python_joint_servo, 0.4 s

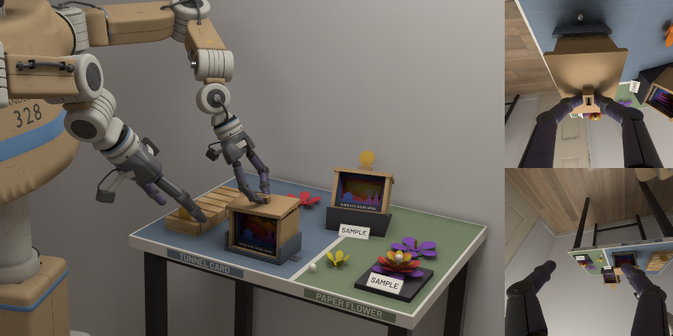R joints 117 45 -112 133 -46 -15 33, 404 -142 266, 45 44 -77, -77 64 -9, 102, tips 0 -60 146, 0 59 147. L joints 96 46 -114 113 -53 -29 41, 466 280 132, 49 -6 -87, 30 95 11, 11, tips 0 14 146, 0 -14 146. Torso joints 610. Base. Camera 784 -1397 807, -19 92 -34, 98 21 3
right.servo_j([2.035, 0.789, -1.959, 2.322, -0.800, -0.267, 0.568])
right.gripper.move(0.102)
right.move_thumb(0.000, -0.060, 0.146)
right.move_index(0.000, 0.059, 0.147)
left.servo_j([1.672, 0.811, -1.983, 1.969, -0.924, -0.503, 0.710])
left.gripper.move(0.011)
left.move_thumb(0.000, 0.014, 0.146)
left.move_index(0.000, -0.014, 0.146)
torso.move(0.610)
base.move(0.000, 0.000, 0.000)

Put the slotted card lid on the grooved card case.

left.servo_j([1.659, 0.822, -1.973, 1.896, -0.893, -0.413, 0.651])
left.gripper.move(0.000)
left.move_thumb(0.000, 0.007, 0.144)
left.move_index(0.000, -0.004, 0.142)
